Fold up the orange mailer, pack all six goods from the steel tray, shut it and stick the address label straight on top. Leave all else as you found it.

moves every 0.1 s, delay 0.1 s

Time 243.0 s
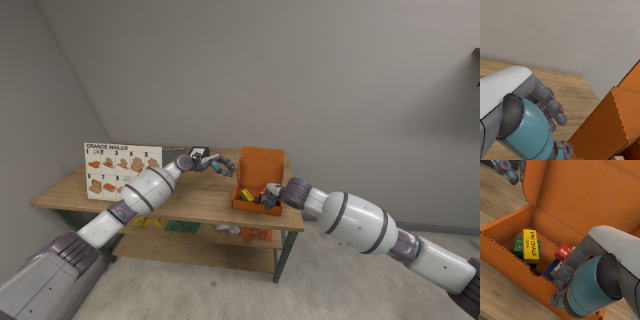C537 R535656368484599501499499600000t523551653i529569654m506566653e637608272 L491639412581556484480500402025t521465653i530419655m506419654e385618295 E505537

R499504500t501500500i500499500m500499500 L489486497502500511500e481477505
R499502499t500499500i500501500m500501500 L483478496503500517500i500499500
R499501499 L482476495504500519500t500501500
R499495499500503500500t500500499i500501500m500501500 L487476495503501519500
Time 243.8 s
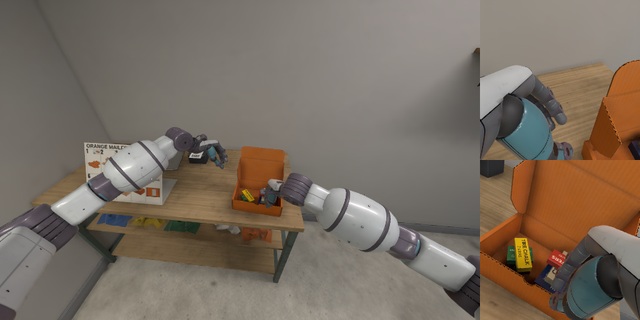C537 R537646367484599503513499599010t522544653i529576654m506573653e638607273 L483619410544589489480498402029t521467653i530418655m506417654e377595305 E505537

R539481492502496501500t499491500i500507500m500509501 L520457510499501520500
R548487492502488502500t500498500i500499500m500500501 L522460509499501518500
R551490496503484503500t500498500i500501500m500501501 L519467507499501514500e527470530
R549493503503480502500t500495500i500505500m500505500 L512480504499501509500
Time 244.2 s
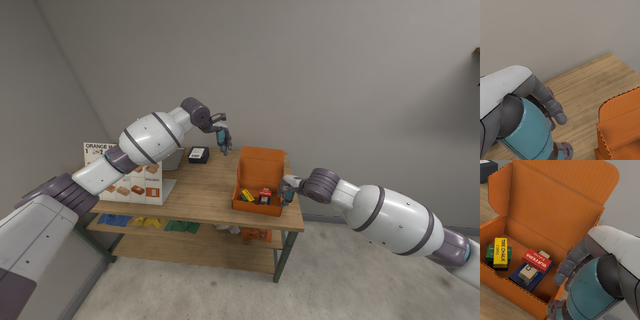C537 R555639364482598504499496600024t522536653i529581654m506580654e652595259 L489603413521597488481492402029t521467653i530418655m506417654e388582320 E505537

R545496510504476501500t500491500i500509500m500509500 L504492502
R539499516505474501500t500489500i500510500m500511500e520466484 L499501501
R534501519505476501500t500489500i500510500m500511500e513472494 L498501501500500501500
R532500520505478500500t500489500i500511500m500511500
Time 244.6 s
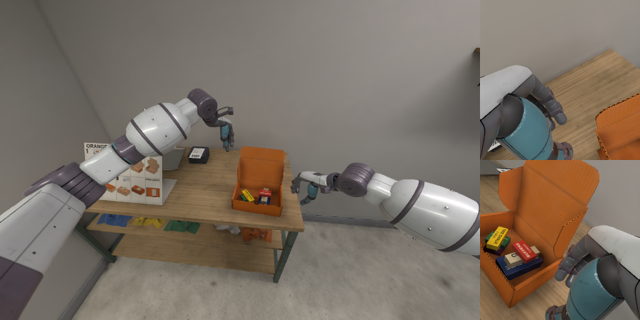C537 R573638369481598504464489593048t521524653i529593654m506593654e662581251 L490601413517598488481491402029t521467653i530418655m506417654e391579322 E505537

R531502519504478500500t500489500i500511500m500510500
R531502519504478500500t500489500i500511500m500510500 L501501500
R528501518505479500500t500489500i500511500m500511500
R518502512503486500500t500489500i500510500m500511500
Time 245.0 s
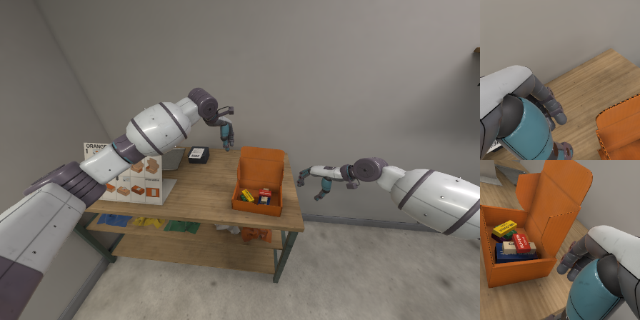C537 R586638377480598504436484575076t521510653i529607655m506607654e660581255 L490601413516598488481491402029t521467653i530418655m506417654e391579322 E505537

Rt500489500i500510500m500511500
Rt500489500i500510500m500511500
Rt500489500i500510500m500511500
Rt500489499i500511499m500511500
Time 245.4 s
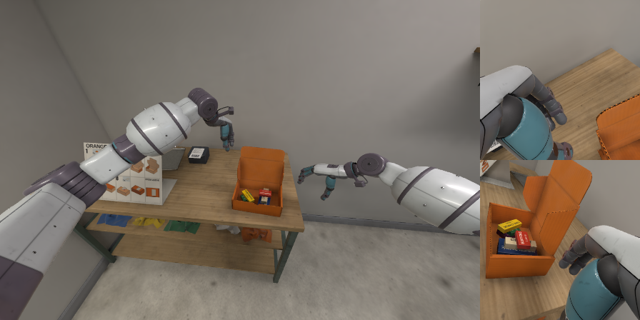C537 R587639378480598504433483572105t521496653i530621655m506621655e660581256 L490601413516598488481491402029t521467653i530418655m506417654e391579322 E505537

Rt500490499i500508499m500509500
hold
R500501500 L501501500
R500501500 L501501500
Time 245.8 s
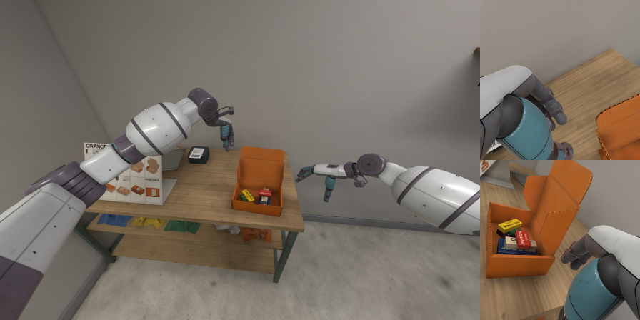C537 R587639378480598504433484572119t521486652i530630654m506630655e660581255 L490601413516598488481491402029t521467653i530418655m506417654e391579322 E505537

hold
hold
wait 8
R495504514500494501500 L515500497
R490508528499487501500 L531500494501500500500
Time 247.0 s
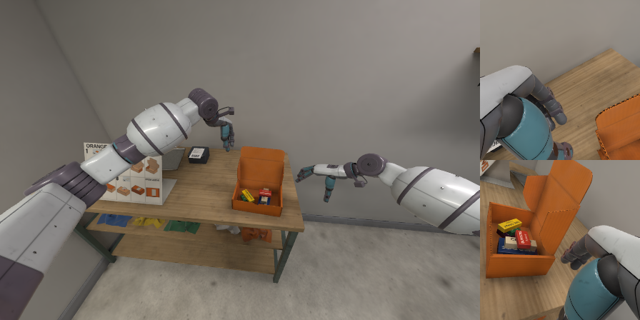C537 R587639381479598503430483570119t521486652i530629654m506630655e658583259 L493601413517598488481491402029t521467653i530418655m506417654e393580323 E505537

R488511535498485501500 L539501494
R489510535499485501500 L539502494501500501500
R488508534499485501500e465508546 L538500492e523499511
R487508532499486501500e461504548 L537499491502501501500e523498510
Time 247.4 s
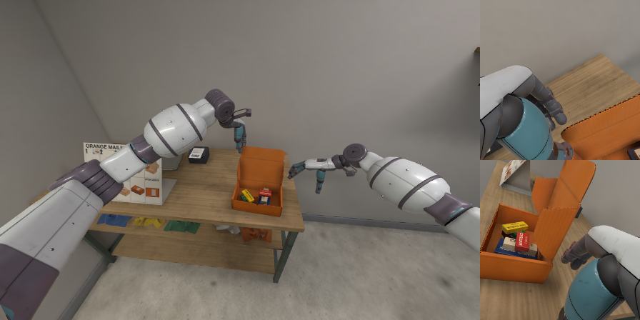C537 R581644394477597496416483552119t521486652i530629654m506630655e643590278 L509601409516598489481492402029t521467653i530418655m506417654e403580327 E505537

R487507532499486500500e457501549 L536499492e524499510
R486509532499486500500 L536501492t500498500i500503500m500501500
R482511530498487500500 L530501494501500500500t500495500i500506500m500505500
R476510527498489500500 L522500496i500506500
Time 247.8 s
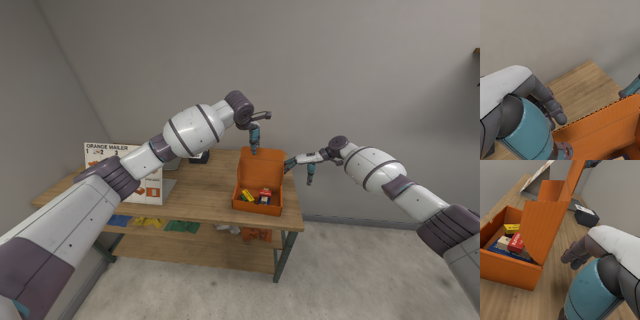C537 R575647408476596489408481534119t521486652i530629654m506630655e623590299 L524601406515599491480494402025t521465653i530420655m506419654e413581331 E505537

R468510521498492499500 L511500498t500496500i500506500m500505500
R460510516498494499500 L503499498500500500500t500496500i500506500m500505500
R452511511497496499500 Lt500496500i500506500m500505500
R446512508496498499500e460499519 Lt500496500i500506500m500505500
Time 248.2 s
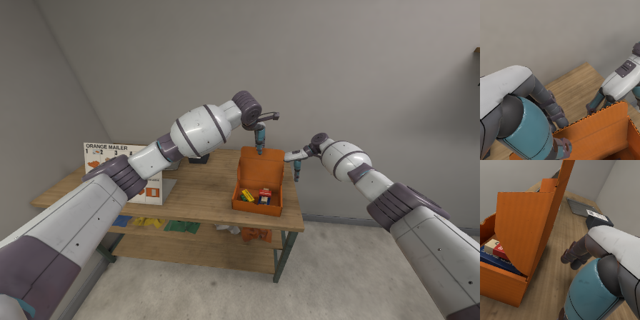C537 R559652415477596483405481525119t521486652i530629654m506630655e602589313 L527601406514599491480494402012t522459653i530428655m506425654e416581332 E505537

R445513507496500500500e462499516 Lt500496500i500506500m500505500
R448511506497500500500 Lt500496500i500506499m500505500
R459510500498500500500 L500500500t500496500m500505500
R471509493498500500500 Lt500496500i500502500m500505500
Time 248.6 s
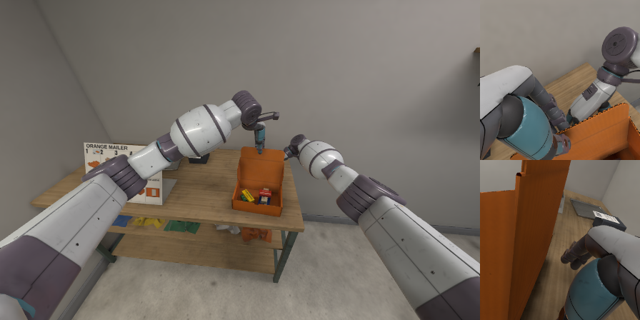C537 R537657417477595477405483525119t521486652i530629654m506630655e587589319 L527601406515599491480494402002t522455653i530434655m506432655e416581332 E505537

R485508487 Lt500496499i500504499m500501500
R494505484 Lt501486495i500511496m500503498
R500504489 Lt502477491i499517493m500506496
Lt503475490i499518492m501507496
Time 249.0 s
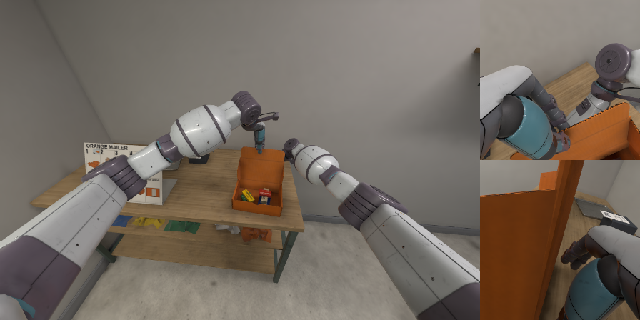C537 R532660412477594476405483526119t521486652i530629654m506630655e592594315 L527601406514599491480494402000t522453653i530435655m506434654e415581332 E505537

Lt503475490i499519492m501508496
hold
hold
R501500499 Lt500474489
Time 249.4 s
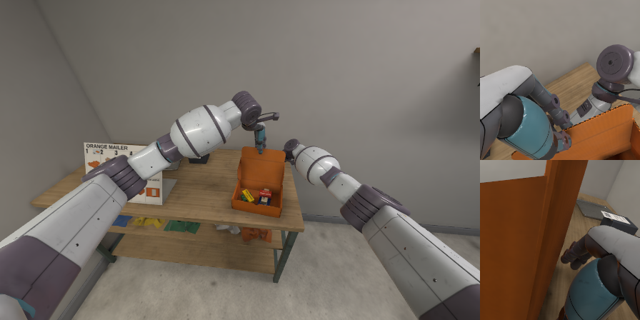C537 R532659412477594476405483526119t521486652i530629654m506630655e592594315 L527601406515599491480494402000t524453653i536437655m506434654e416581332 E505537

L500498500
hold
L499498499
hold
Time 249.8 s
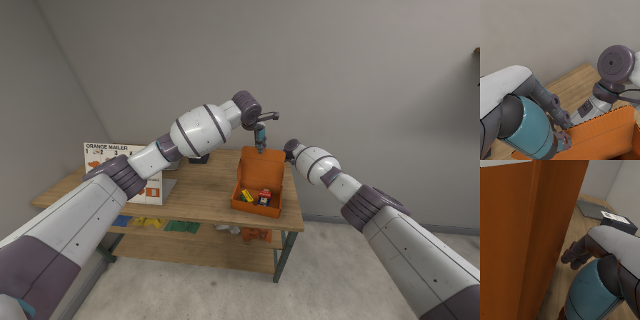C537 R532659412477594476405483526119t521486652i530629654m506630655e592594315 L527601405514599492480494402000t524453653i536437655m506434654e415581332 E505537

hold
Lt501474490i493518492
hold
hold
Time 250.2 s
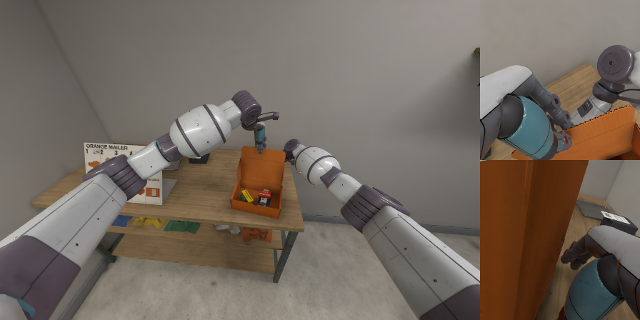C537 R532659412477594476405483526119t521486652i530629654m506630655e592594315 L527601405514599492480494402000t524454653i536438655m506434654e415581332 E505537

L499500498509500497500
L498500495519501494500t502473489i492518491m500507497
L497501492523501493500
L497501491523501493500e473522480
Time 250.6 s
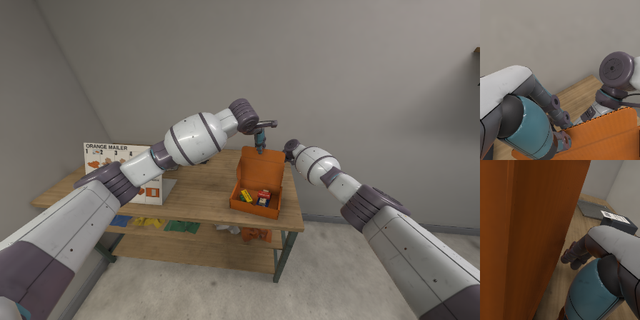C537 R532660411477594476405483526119t521486652i530629654m506630655e592595315 L527601405521597513480517403000t523453653i533437655m506434654e407587327 E505537

L498503489522501493500e474524478
L498505487522501493500e476529475
L498507485523501493500e479533472
L497507484523501493500e482536470
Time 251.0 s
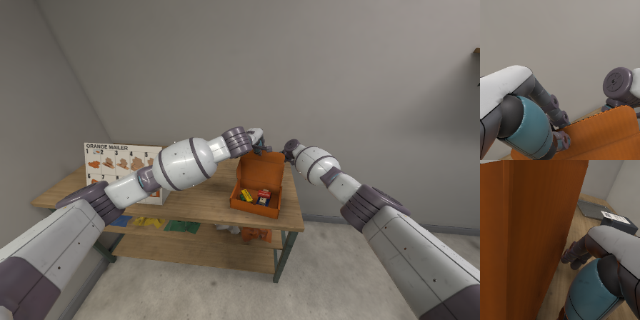C537 R532660412477594476405483526119t521486652i530629654m506630655e592594315 L526602401530585543483550415000t523452653i533436655m506434654e397598317 E505537

L497511484523502493500e485539467
L497514485524502494500e489542465
L498516486524501494500e494544462
L499519487523501494500i496523489m501509495
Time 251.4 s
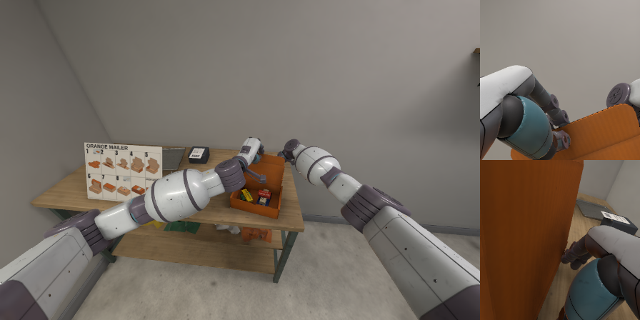C537 R533659412477594476405483526119t521486652i529629654m506630655e593595315 L524604395539559571489579440000t523451652i533434655m506433655e392614303 E505537

Ri501501500 L500522489522501495500t502476490i496519491m501508495
L500526490521501496500
L500529493518501497500e511537463
Ri501501500 L502531495515501497500e512529470
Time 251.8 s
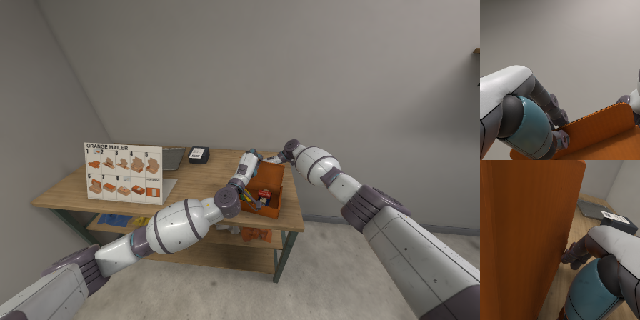C537 R533660412477594476405483526119t521486652i529629654m506630655e593595315 L523611391543537582493592462000t522451652i533434655m507433654e394631287 E505537

L502524497510500498500e510519481
L503515499e506510491
Ri501501500
hold
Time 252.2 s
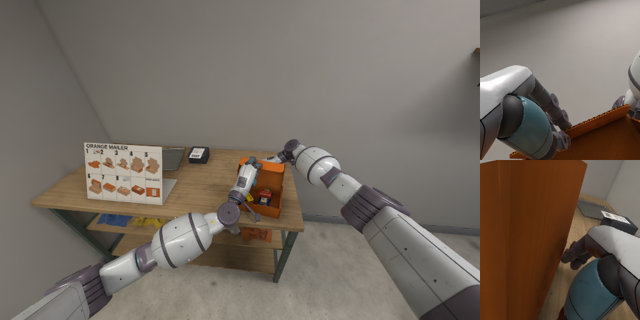C537 R532659412477594476405483526119t521486652i530630653m506630655e593595315 L524616390544528585495596471000t522452653i533435655m507433654e397636281 E505537

Li496518492m500507497
L501506502t501488496i498508497m500504499
Ri499500500 L501508502t500501500i501500500m500501500
L501509502i501500500m500499500
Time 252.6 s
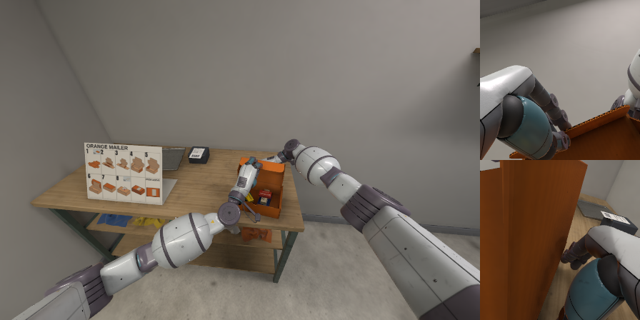C537 R532659412477594476405483526119t521486652i530630654m506630655e592595315 L524617390544528585495596471001t522455653i533434655m506432654e397636281 E505537

L501509502i501499500
L501509501t500499499m500500499
L501509500t500500499i500499499m500500499
L501510500t500504500i500495499m500497499
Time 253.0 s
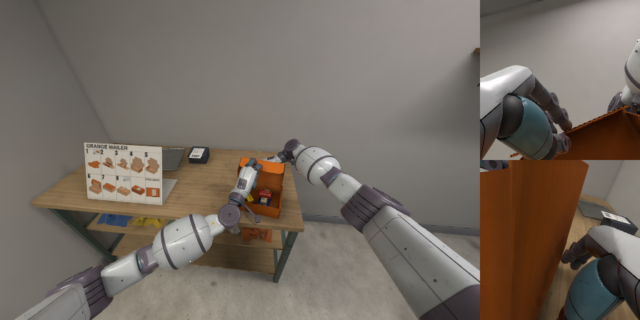C537 R532659412477594476405483526119t521486652i529630654m506630655e592594315 L524619390544528586495596471005t522456653i534431655m506428654e397637280 E505537

L500510499t500509500i499488499m500492499
L500510499t500512500i497485499m500489499
L500508499t500512500i497483498m500487499
L499501495497499501500t500511501i497483498m500486500
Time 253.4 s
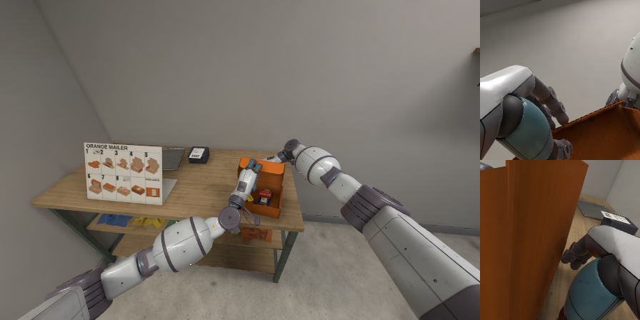C537 R532659412477594476405483526119t521486652i529630654m506630655e592594315 L524622389544528585494596471033t521467653i531415654m506413654e397638279 E505537

L498492487493498502500t500511501i495483498m500486500
L497483481489497503500t500511500i498491501m500487499e489493502
L497479477487496504500t500507500i501499502m500491499e488488509
L498477482484495506500t500503500i502504502m500498500e493483519
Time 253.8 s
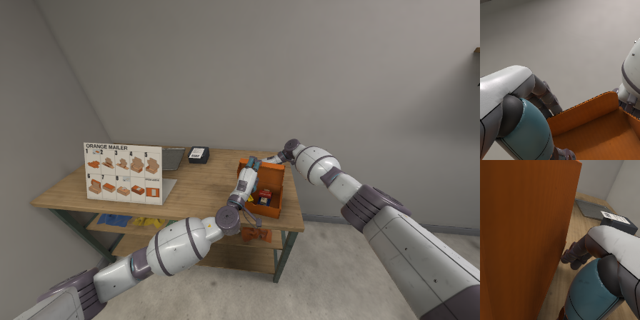C537 R532659411477594476405483526119t521486652i529630654m506630655e593594315 L522616381539542582492590458062t521480653i529400654m506396653e393635279 E505537

L500478490481495508500m500506501e500478530
L503478498477496509500m500508501e508474540
L505480504473496510500m500506501e517471548
L506480510471495510500e527467554
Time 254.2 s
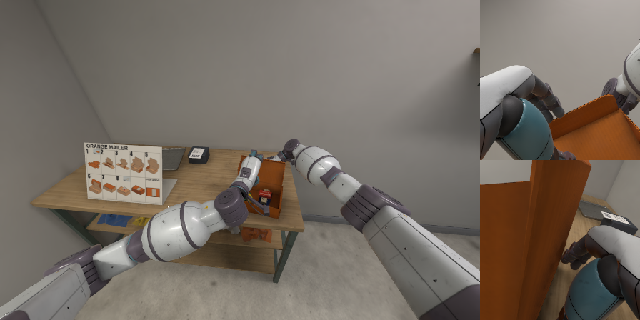C537 R532659412477594476405483526119t521486652i529630654m506630655e592594315 L522607379525574563485567427057t521480653i530404655m506403654e397625295 E505537

L508483519470496511500e535463556
L509488528469497512500e542461554
L510491534468497513500e547459551
L510492533470498511500
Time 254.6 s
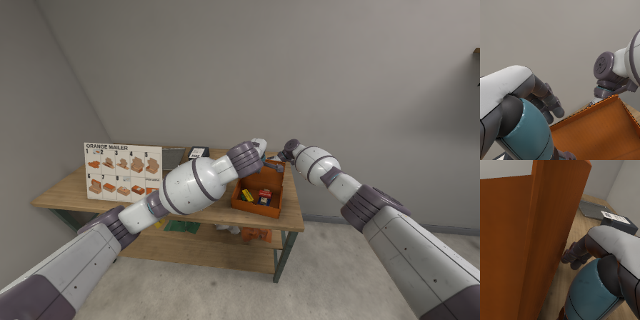C537 R532659412477594476405483526119t521486652i529630654m506630655e593594315 L525604389509595529481530407056t521480653i530404655m506403655e414609318 E505537

L506494520482499506500
hold
hold
L498499499501500500500
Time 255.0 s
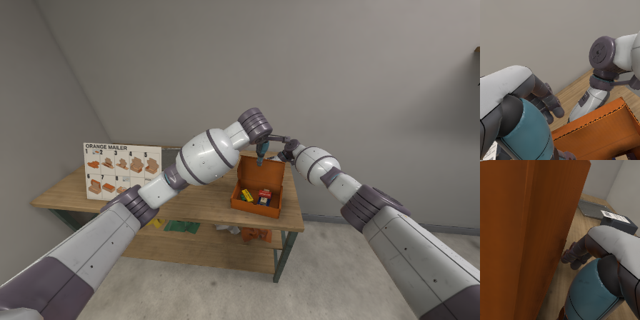C537 R532659411477594476405483526119t521486652i529630654m506630655e592595315 L526602393503599513480514403056t521480653i530404655m506403655e421603324 E505537

L501499504500501500500
L507493518496505501500
L510489531493507502500
L509497531493505501500
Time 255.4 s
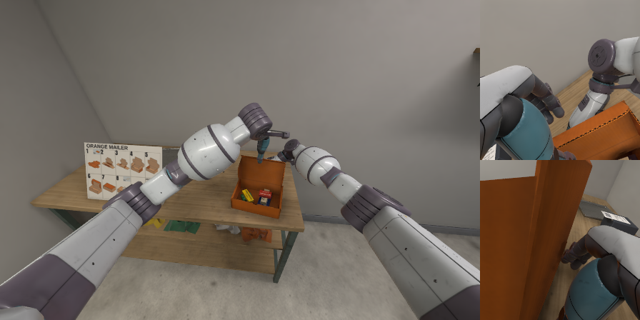C537 R532659412477594476405483526119t521486652i529630654m506630655e593594315 L529599399502600508474508404056t521480653i530404655m506403655e425598327 E505537

L506510521495503501500
L502515507
L498514494
L494513483
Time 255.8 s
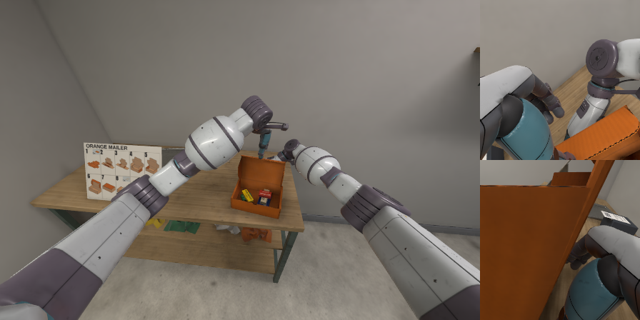C537 R532659412477594476405483526119t521486652i529630654m506630655e592594315 L530604403501600503471503404057t521481653i530404655m506403655e428598328 E505537

R500501499500501500500 L493511477t500499500e484511491
R503500496500505500500 L493511475e484510490
R505500492500508500500 L493512476t500499500e486512490
R505500493 L494514476e487512490
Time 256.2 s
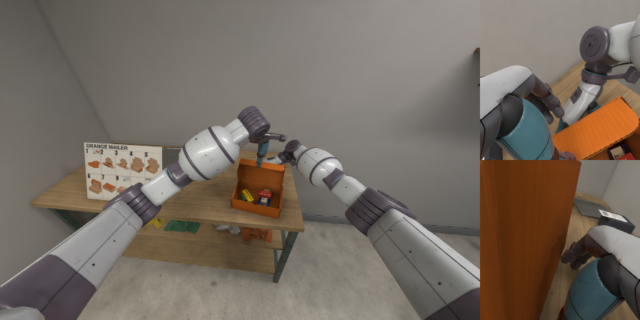C537 R533659410476594478407483532119t521486652i529630654m506630655e599596311 L527608393501600504472504404056t521480653i530404655m506403655e422603324 E505537

R502500497500502501500 L495515478499500500500
Rt501500500 L494514481
L493517482
R500502500 L493525481
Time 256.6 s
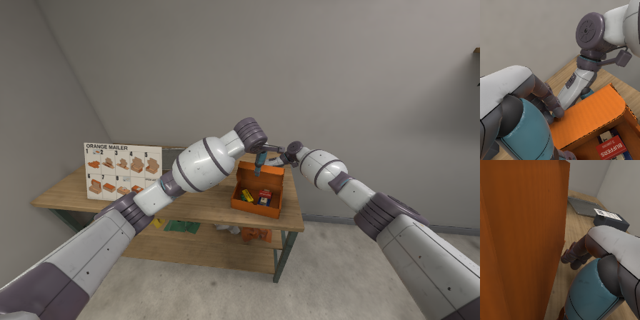C537 R534659410475594479407483533119t521486652i529630654m506630655e601597310 L524613385502600505472505404054t521479653i530405654m506406654e416608320 E505537

L494532481
L494537482499500501500t500501500i500494501
Rt503500500i502500500 L495536488501500501500i500488502m499494502
L498530496506499499500i500481504m500498501
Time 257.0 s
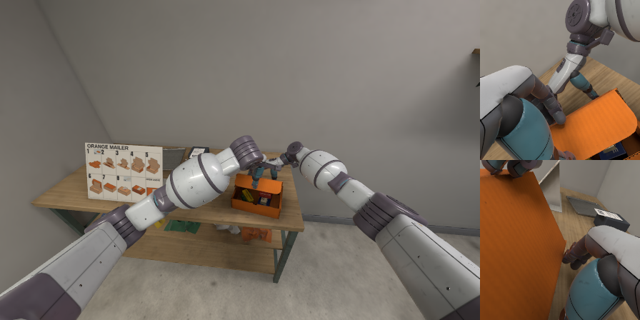C537 R534660410475594478407483533119t520486652i529630654m506630655e600597311 L522625376502600507471507404054t521480653i530408654m506403655e410616312 E505537

Rt503500500 L501518501510499497500i500492501
L500511501512500497500i500501500m500501500
Rt500500501 L500511501512500497500i500504499m500501499e488508485
Ri500503499 L501514502511500497500t501498500
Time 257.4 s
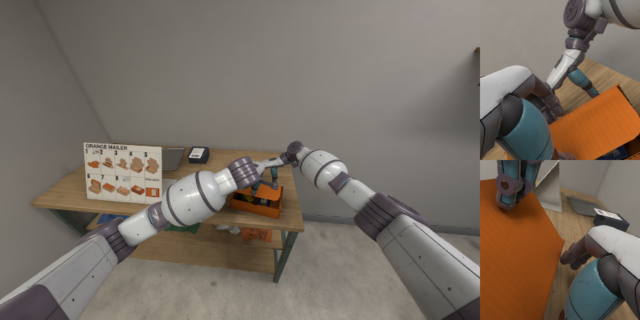C537 R534659410474594479407482533119t521486652i530627654m506630655e601597310 L522632377506597522473523407058t521482653i530402655m506404655e406621306 E505537

L501514503510500497500
Rt501500500i500503499 L501514502507501498500
Ri500502499 L501509502505501498500t501497500
Ri500501500 L501505502503500499500
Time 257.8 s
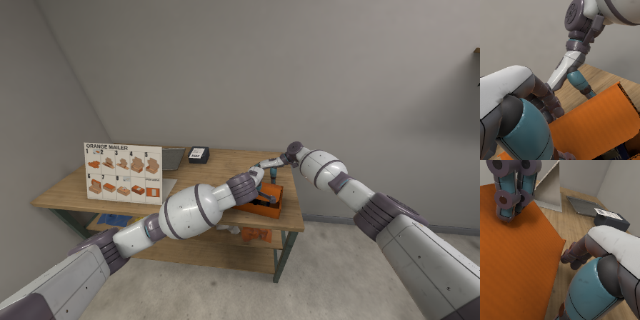C537 R534659409475594478407483533119t521486652i530629654m506630655e600597310 L522636378510594532473534410057t521482653i530404654m506404654e403624300 E505537

hold
L500501502
hold
hold
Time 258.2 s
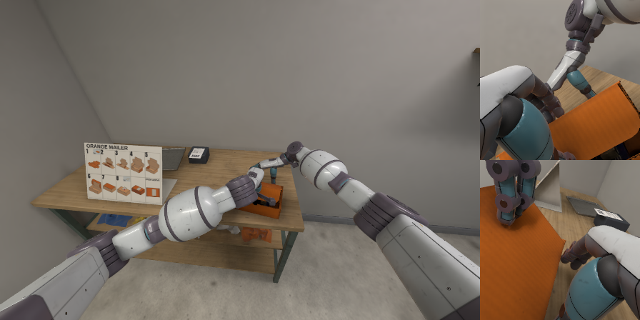C537 R534659410474594478407482533119t521486652i530630653m506630655e600597310 L522637378510594533473535410057t521481653i530404654m506404654e403625300 E505537

Rt501500500 L501505503501500499500t502497499
Rt502500500 L502510504502500499500
L502512504503501499500t502497500
L502512502504501499500
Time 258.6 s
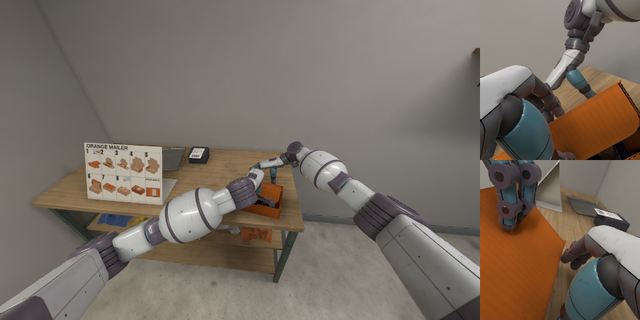C537 R534659410474594478407482533119t521486652i530630653m506630655e600597310 L523639379511593535473537411056t521480653i530404654m506404654e403626298 E505537

L500512500506500499500
L499512498506499498500
Rt502500500 L499511497501500499500e497503496
Rt503500500 L500509498495500501500e500496505
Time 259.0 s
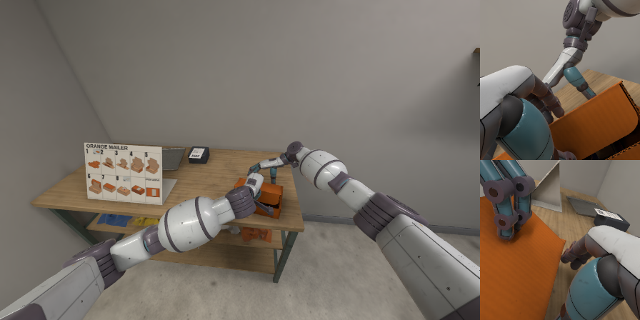C537 R534659409474594479407482533119t521486651i530630653m506630655e601597310 L523643378512591540474542413058t521481653i530403654m506403654e401629295 E505537

Rt503500499 L499507495492500502500t502496500e502496505
Rt504498499 L497505491492500502500t500496500m500500501e500497502
Rt504497499 L496506488494500502500t499494500i500503500m500503500e499499500
Rt502495498 L497506490496500502500t499495500i500504500
